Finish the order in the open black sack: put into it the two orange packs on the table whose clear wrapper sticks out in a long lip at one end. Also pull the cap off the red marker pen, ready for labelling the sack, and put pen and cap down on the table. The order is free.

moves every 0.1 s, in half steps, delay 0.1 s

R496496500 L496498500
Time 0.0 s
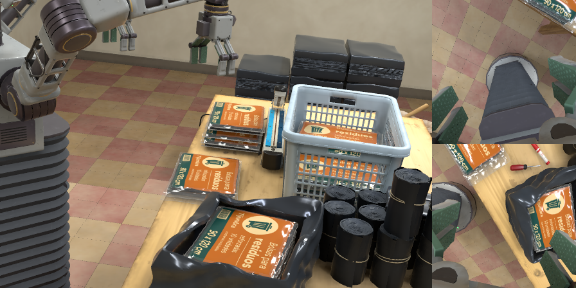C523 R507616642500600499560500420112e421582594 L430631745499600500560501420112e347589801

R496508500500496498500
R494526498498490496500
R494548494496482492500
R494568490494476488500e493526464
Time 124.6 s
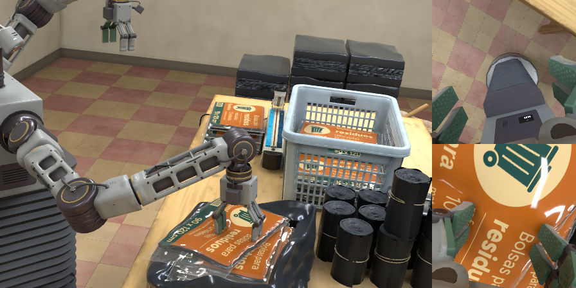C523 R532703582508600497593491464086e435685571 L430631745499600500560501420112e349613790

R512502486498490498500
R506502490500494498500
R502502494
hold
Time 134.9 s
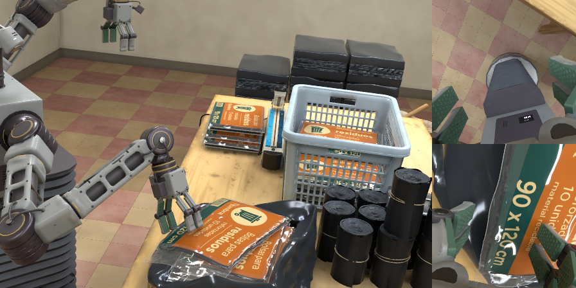C523 R496708590534590472570456444085e401704560 L430631745499600500560501420112e349613790

R529494473500492498500e516510508
R523492473500490498500
R517490472498488498500
R515490474498486500500
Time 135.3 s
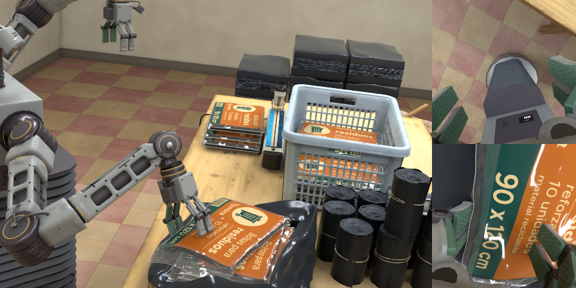C523 R502707584536590474573456448085e403705561 L430631745499600500560501420112e349613790

R513490474500486500500
R511490476500486498500
R511490476500486498500
R511490476500486498500
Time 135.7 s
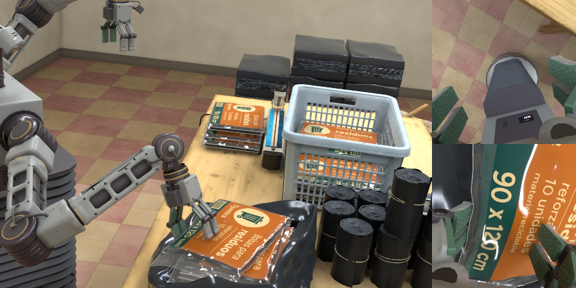C523 R505706579538590478578456456086e403706561 L430631745499600500560501420112e349613790

R511490474500486498500
R511492476498486500500
R511490476498488500500
R509490478500488498500
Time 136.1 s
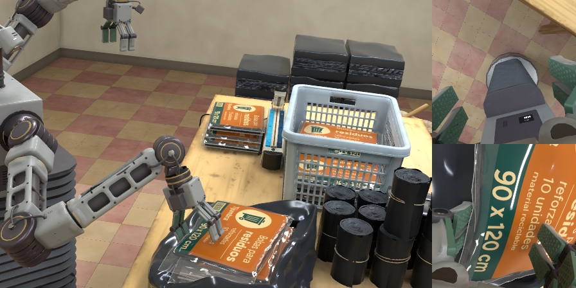C523 R508705574540590481582456464085e403706561 L430631745499600500560501420112e349613790

R510492480500490498500
R506494488500494498500
hold
hold
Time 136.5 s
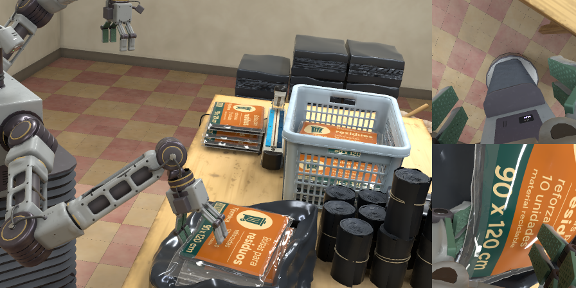C523 R510704571542589484584455469085e403706561 L430631745499600500560501420112e349613790

hold
hold
hold
hold
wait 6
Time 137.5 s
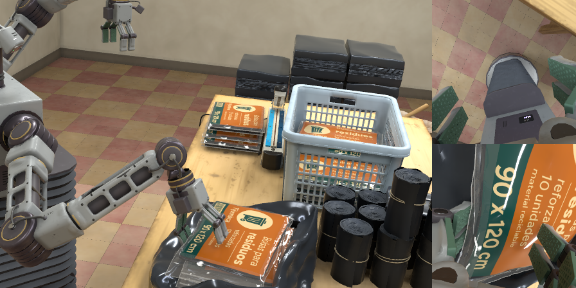C523 R510704571542589484584455469085e403706561 L430631745499600500560501420112e349613790

hold
hold
hold
hold
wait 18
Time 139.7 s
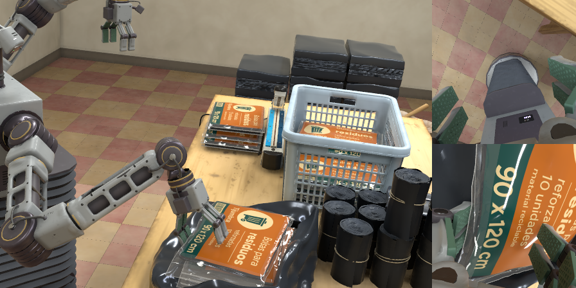C523 R510704571542589484584455469085e403706561 L430631745499600500560501420112e349613790

hold
hold
hold
hold
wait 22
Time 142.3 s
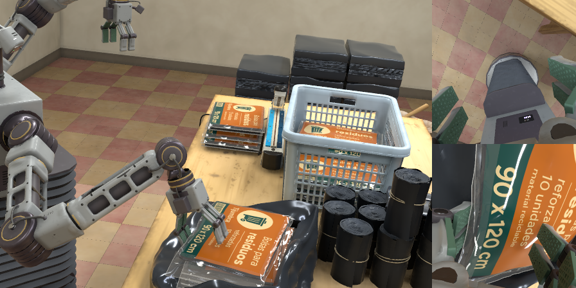C523 R510704571542589484584455469085e403706561 L430631745499600500560501420112e349613790

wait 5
R482494504
R464490511e484502498
R455476523500498500500e482502496
R457460533498498498500
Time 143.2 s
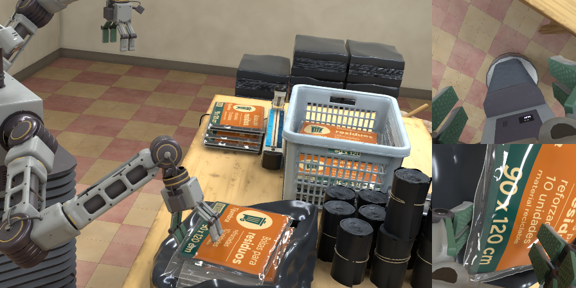C523 R504702573542589484584455470085e400707561 L430631745499600500560501420112e349613790

R475436547498498496500
R493418554498496494500
R503416554498496494500
R503426548498496494500
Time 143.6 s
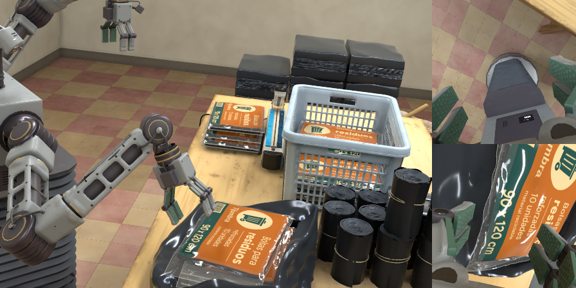C523 R502688583546587483583451472085e407703561 L430631745499600500560501420112e349613790

R501442536
R499460524500498498500
R498478512
R498490504
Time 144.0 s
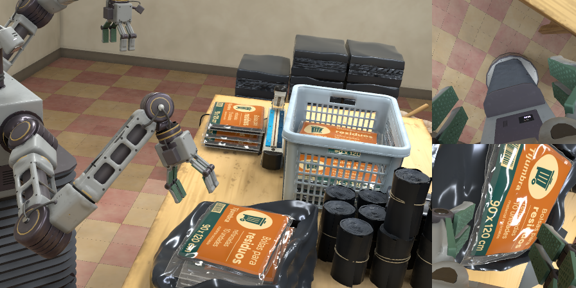C523 R503679589548586484582450474085e413699562 L430631745499600500560501420112e349613790

R498496500
hold
R496498504
R490504516500502498500e494496498
R485514532
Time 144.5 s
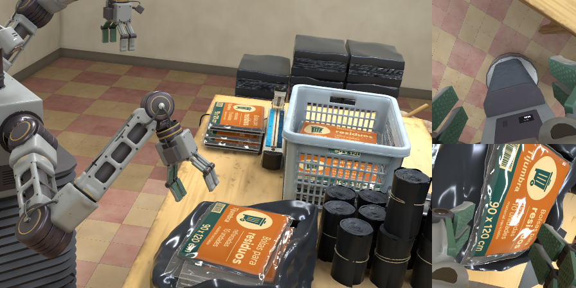C523 R502680590548586484582449473085e413699562 L430631745499600500560501420112e348613790

R477524555500504500500
R472534573500504500500
R468542585500506500500
R464546589500506500500e502494500
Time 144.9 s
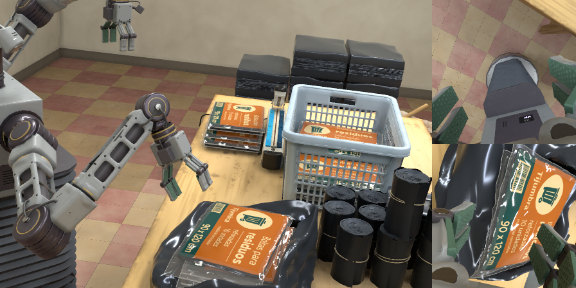C523 R497687604548586482581449471085e412700562 L430631745499600500560501420112e348613790

R466548589500506502500e510488500
R470552583500506502500e512488500
R482562566e506492500
R495566544502502500500
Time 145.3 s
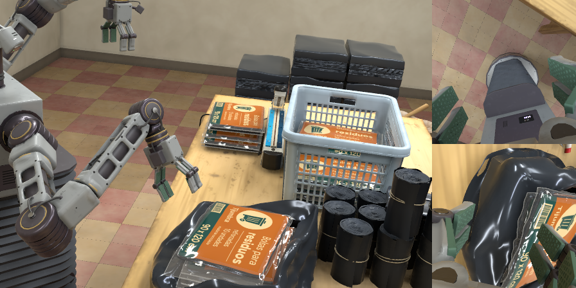C523 R492699621547586479580449468085e414698562 L430631745499600500560501420112e349613790

R506568520502502500500e490518500
R514564504e488526502
R518558494e486524502
R518554492e486528504
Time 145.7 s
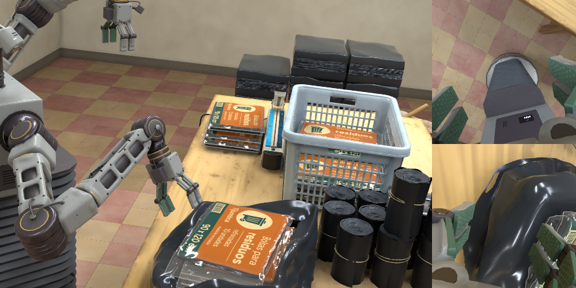C523 R495713623546586479579449467085e411702562 L430631745499600500560501420112e349613790

R514544492e488524504
R510532496
R504516496
hold
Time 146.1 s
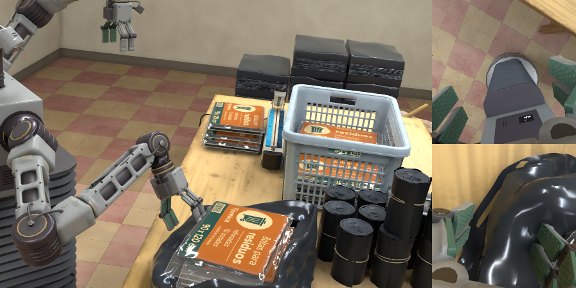C523 R498721622547586479579449467085e409706563 L430631745499600500560501420112e349613790

hold
R498496500
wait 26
R502500498500500500460
R506502496500500500460
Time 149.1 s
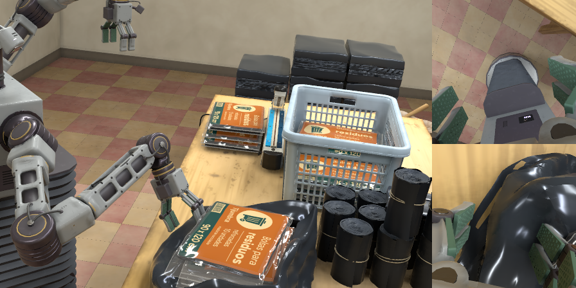C523 R498721622547586479579449467085e409706563 L430631745499600500560501420112e349613790

R510502496500500500460
R510502496500500500460
R506502498500500500460
R504500498500500500490
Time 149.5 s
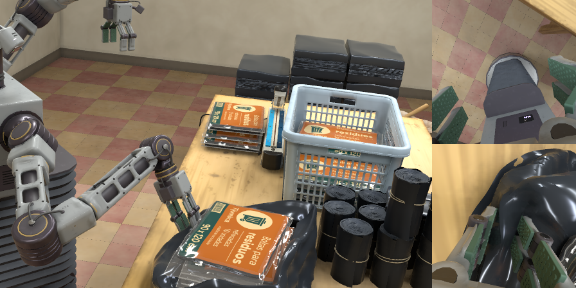C523 R500723621546586479579449467020e409705563 L430631745499600500560501420112e349613790

R500498500500500500490
R498496500500500500494
R498496500500500498485
hold
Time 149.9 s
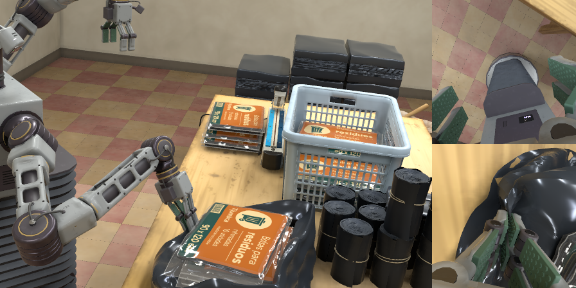C523 R501723621547586479579449467002e409705563 L430631745499600500560501420112e349613790

R496498500500500500500
hold
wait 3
R490486504
R482474506
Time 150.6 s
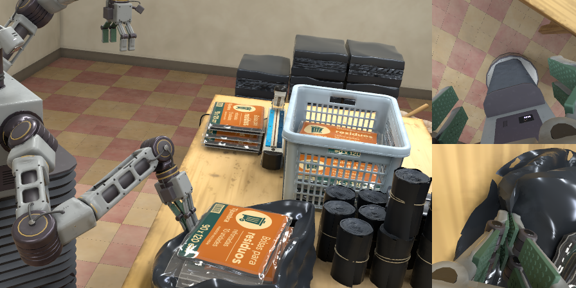C523 R500722621546586479579449467002e409705563 L430631745499600500560501420112e349613790

R476466509
R476466511
R478466511
R480464508
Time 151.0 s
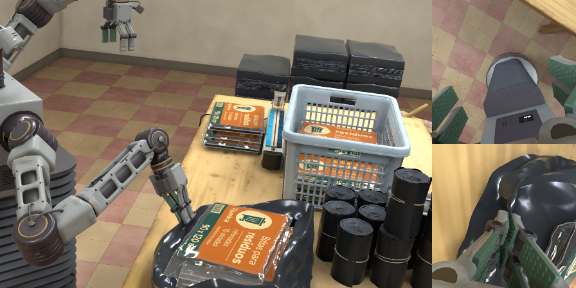C523 R496716623547586479579449466002e410706563 L430631745499600500560501420112e349613790

R482462506
R486460504
R492456502
R498454502
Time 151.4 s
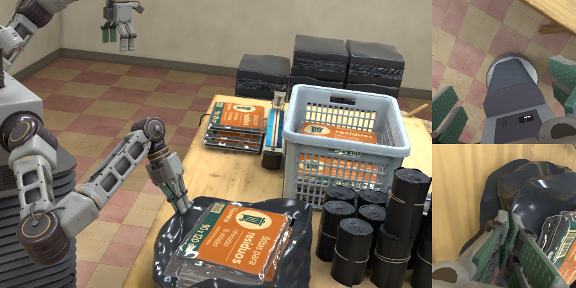C523 R494708623547586479579449467002e414705564 L430631745499600500560501420112e349613790

R502454500e524478503
R502456498
R502456498
R504454498
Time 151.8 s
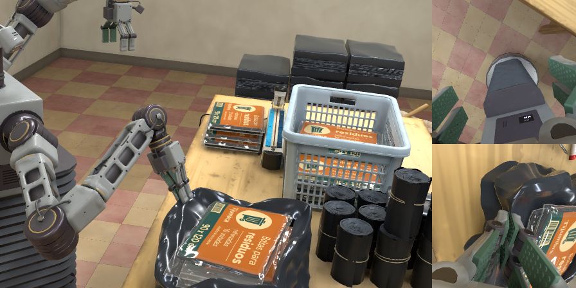C523 R495700623546586479579449466002e418701565 L430631745499600501560501420112e348613790

R504456500
R502464500e516478500
R500476500
hold
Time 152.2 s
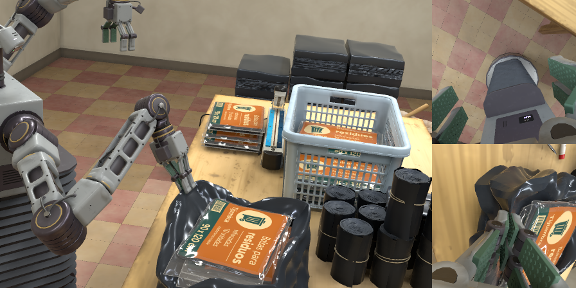C523 R496693623546586479579449466002e422698565 L430631745499600500560501420112e349614790

hold
hold
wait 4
R488494508
R480492514e500484496
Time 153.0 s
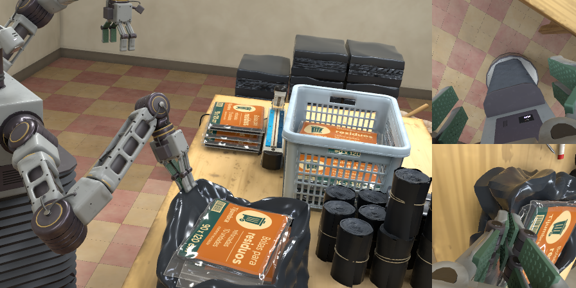C523 R496693623546586479579449466002e422698565 L430631745499600500560501420112e348613790

R476492521e498476494
R474492521e500478496
R474492521e502482498
R474492521e504484498
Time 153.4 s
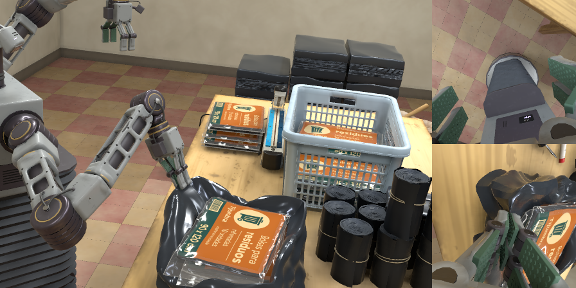C523 R491693627547586479579449466002e421694564 L430631745499600501560501420112e348613790

R475490523e504480498
R476490521e504486498
R482490514e504490500
R488492508
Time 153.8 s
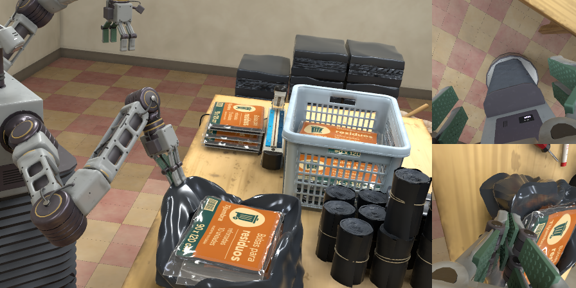C523 R488692630547586479579449466002e422691564 L430631745499600500560501420112e348613790

hold
hold
hold
hold
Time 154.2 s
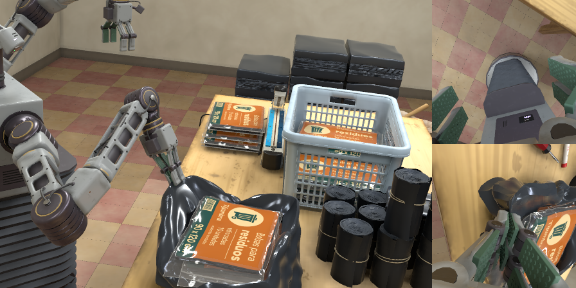C523 R488692630546586479579449466002e422691564 L430631745499600500560501420112e348613790

hold
hold
hold
hold
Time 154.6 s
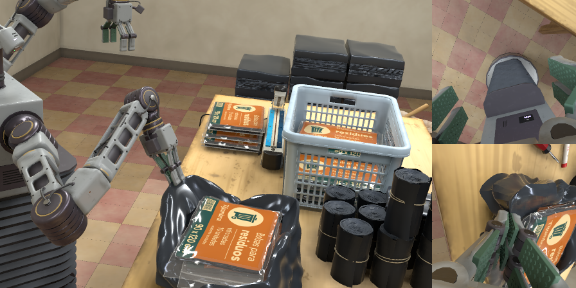C523 R488692630546586479579449466002e422691564 L430631745499600500560501420112e348613790

hold
hold
hold
hold
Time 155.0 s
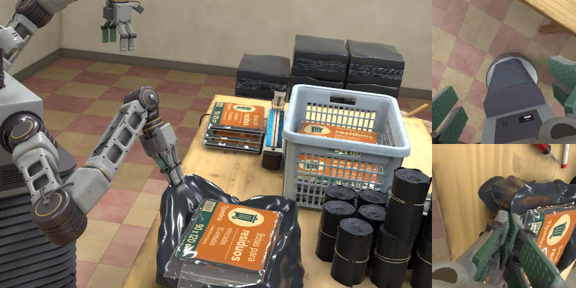C523 R488692631547586479579449467002e422691564 L430631745499600500560501420112e348613790

hold
hold
hold
hold
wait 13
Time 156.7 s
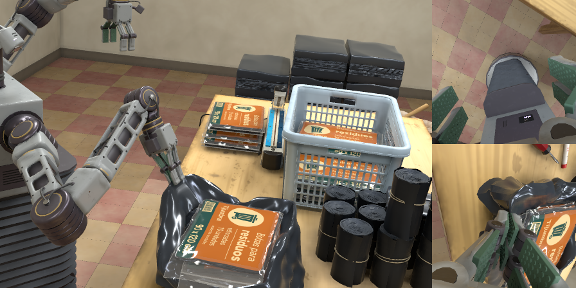C523 R488692631547586479579449466002e422691564 L430631745499600500560501420112e349613790

hold
hold
hold
hold
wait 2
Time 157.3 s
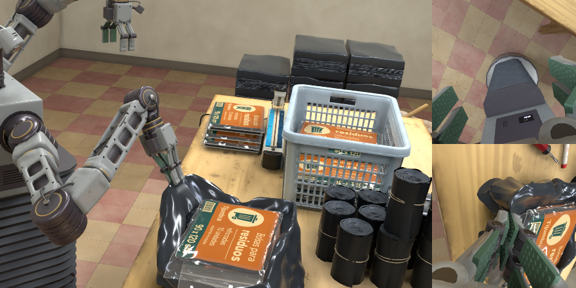C523 R488692631547586479579449466002e422691564 L430631745499600500560501420112e349613790

hold
hold
hold
hold
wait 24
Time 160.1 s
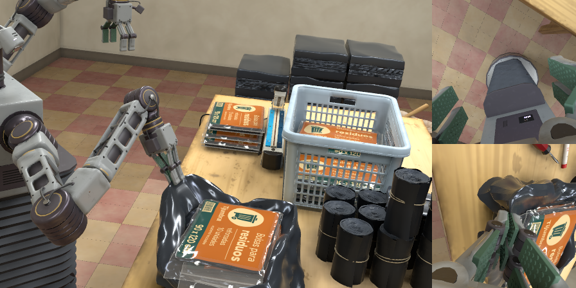C523 R488692631547586479579449466002e422691564 L430631745499600500560501420112e349613790

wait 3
R506488494
R514480490
R518476486
R520478484
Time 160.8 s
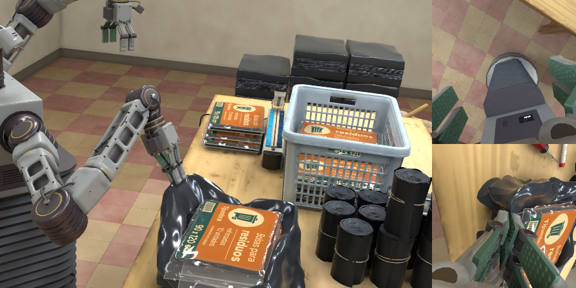C523 R490690629546586480579449466002e423690564 L430631745499600500560501420112e349613790

R522480483
R524484483
R526488481
R526492479
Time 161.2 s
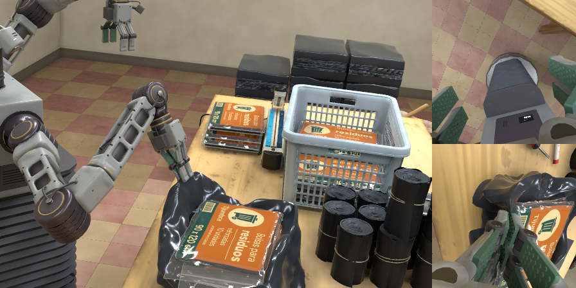C523 R495687625546586479579449466002e424690565 L430631745499600500560501420112e349613790

R522496481
R518498484
R510498490
hold
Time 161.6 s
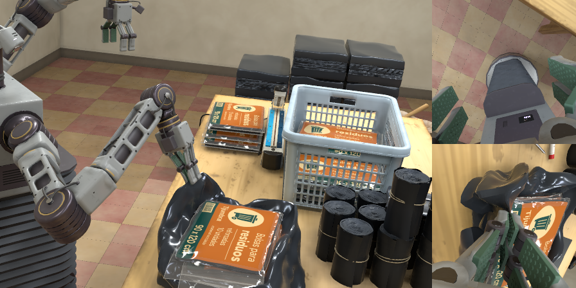C523 R500687622546586479579449466002e424690565 L430631745499600500560501420112e349613790

R498496500
hold
hold
hold
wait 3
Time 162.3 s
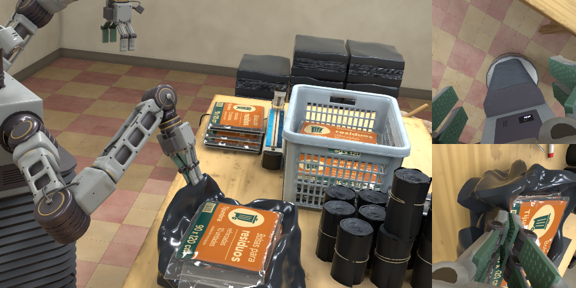C523 R501687621546586479579449466002e423690565 L430631745499600500560501420112e349613790

hold
hold
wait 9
R498496500500500500533
hold
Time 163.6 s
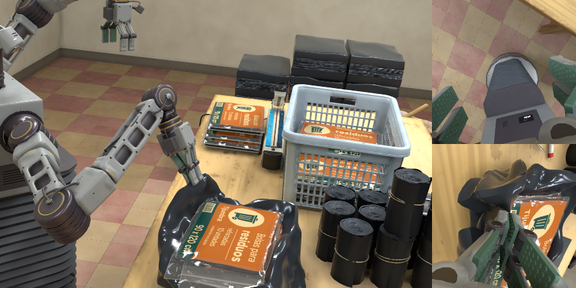C523 R501687621546586479579449466002e424690565 L430631745499600500560501420112e349613790

hold
hold
hold
hold
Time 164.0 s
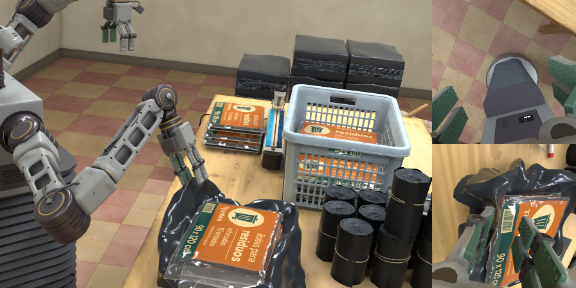C523 R501687621546586479579449466035e424690565 L430631745499600500560501420112e349613790

R494490502
R486476506
R478460505500500498500e502476498
R476448491498500494500e488466490
R475442477496500490500e478470487
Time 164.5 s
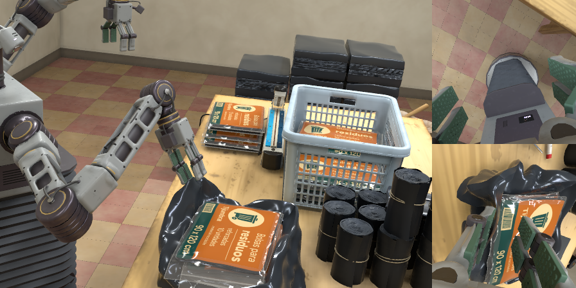C523 R498681622547586479579449467035e423686564 L430631745499600500560501420112e349613790

R479450469496500488500e478490489
R487464472496500490500e482500490
R494482484498500494500
hold
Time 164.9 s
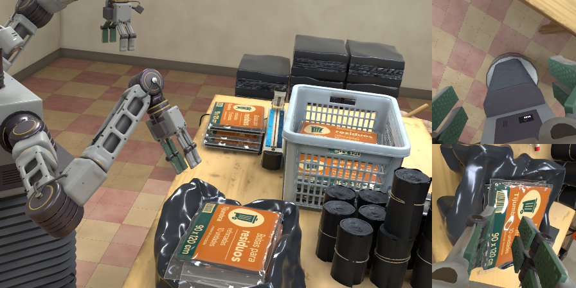C523 R495673616553581477575442468035e419685562 L430631745499600500560501420112e349613790

hold
hold
hold
hold
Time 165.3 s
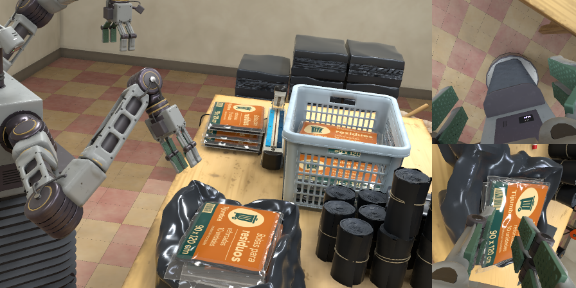C523 R495673616554581477575442468035e419685562 L430631745499600500560501420112e349613790

hold
hold
hold
hold
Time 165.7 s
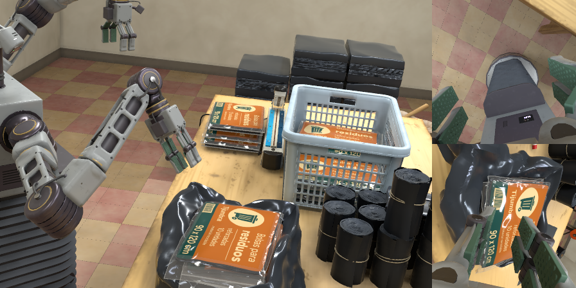C523 R495673616554581477575442468035e419685562 L430631745499600500560501420112e349613790

hold
hold
hold
hold
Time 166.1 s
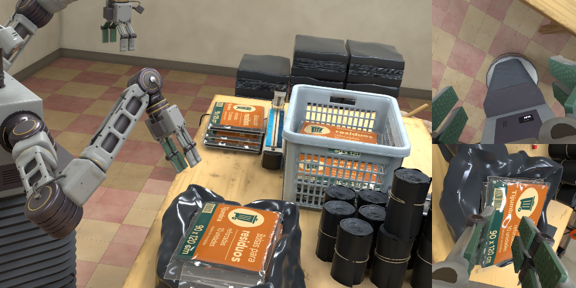C523 R495673616554581477575442468035e419685562 L430631745499600500560501420112e349613790

hold
hold
hold
hold
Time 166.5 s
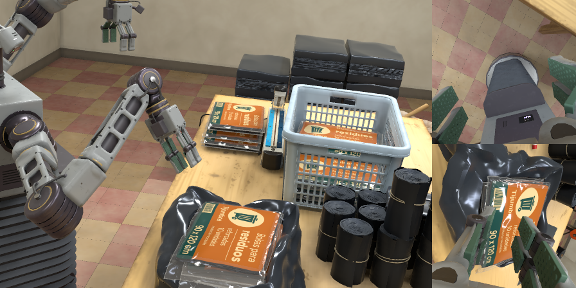C523 R495673616554581477575442468035e419685562 L430631745499600500560501420112e349613790

hold
hold
hold
hold
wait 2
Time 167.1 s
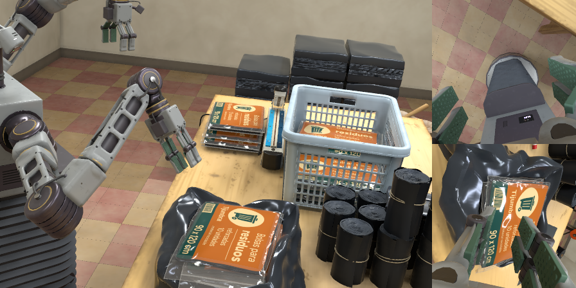C523 R495673616554581477575442468035e419685562 L430631745499600500560501420112e349613790

hold
hold
hold
hold
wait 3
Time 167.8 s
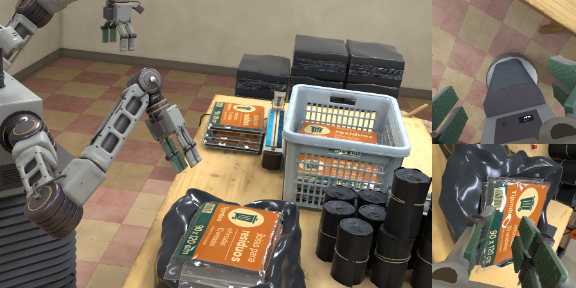C523 R495673616554581477575442468035e419685562 L430631745499600500560501420112e349613790

hold
hold
hold
hold
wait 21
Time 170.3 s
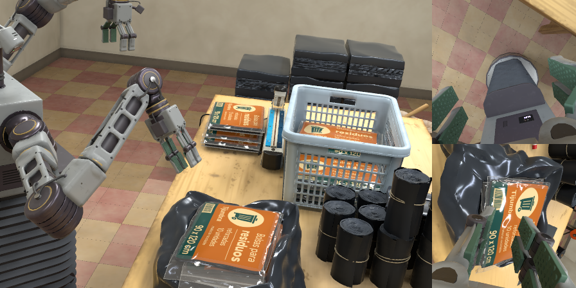C523 R495673616554581477575442468035e419685562 L430631745499600500560501420112e349613790

hold
hold
R492502484500498500515
R487510466498496500500e472532491
R483520444498494498500e456554491
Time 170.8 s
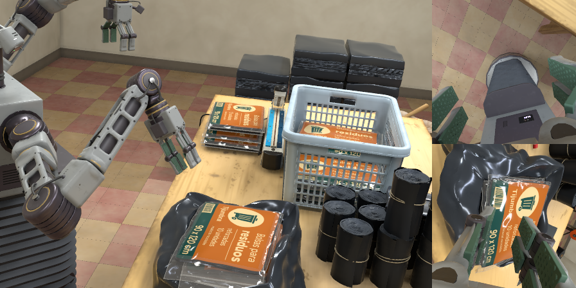C523 R494674613554581477575442470048e416688561 L430631745499600500560501420112e349613790

R480528434500492498500e436564488
R478532427500490498500e422560490
R478534425498490496500e416556494
R478532423498490496500e414554498
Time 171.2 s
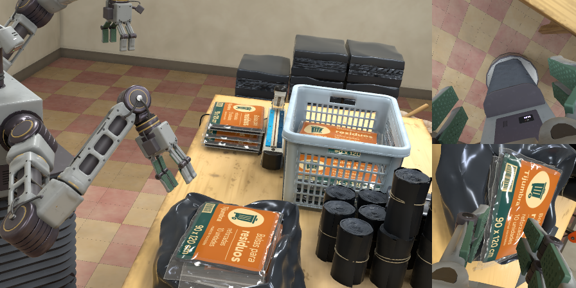C523 R490681598557580480576440475050e401701559 L430631745499600501560501420112e349613790

R478532425500490498500e416548502
R478530427500490498500e424544508
R480528432498492496500
R485522448498494496500
